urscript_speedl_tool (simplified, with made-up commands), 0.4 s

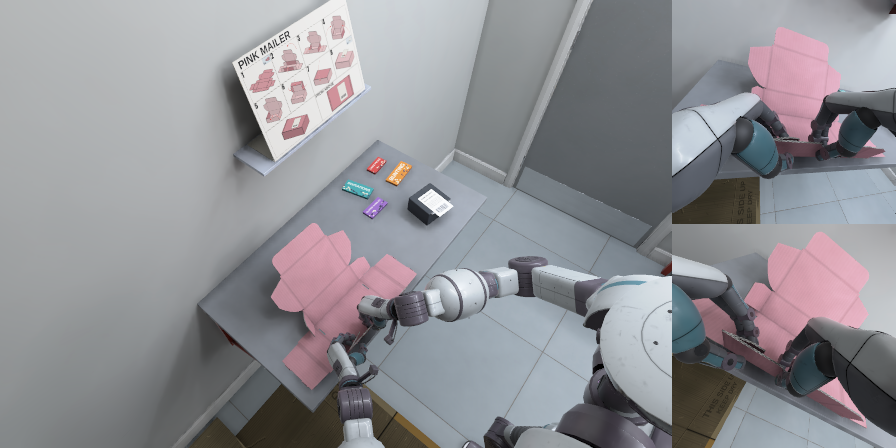R 49 1311 551, 1 100 -2, -76 2 65, 0, tips 23 46 153, 32 64 154, 6 64 153. L -3 1309 482, 43 67 61, 82 0 -58, 21, tips 22 -41 152, 30 -81 154, 6 -83 154. Base. Camera 2212, -4 81 59, 100 5 0

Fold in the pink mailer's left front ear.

right: speedl(in_tool([0.000, 0.000, 0.000, 0.00, 0.00, 0.00]), a=5)
right: rq_move(255)
right: set_thumb([0.000, 0.000, 0.000])
right: set_index([0.000, 0.000, 0.000])
right: set_middle([0.000, 0.000, 0.000])
left: speedl(in_tool([0.000, 0.000, 0.000, 0.00, 0.00, 0.00]), a=5)
left: rq_move(236)
left: set_thumb([0.000, -0.013, -0.003])
left: set_index([0.000, 0.008, -0.002])
left: set_middle([0.000, 0.004, 0.000])
set_base([0.000, 0.000, 0.000])
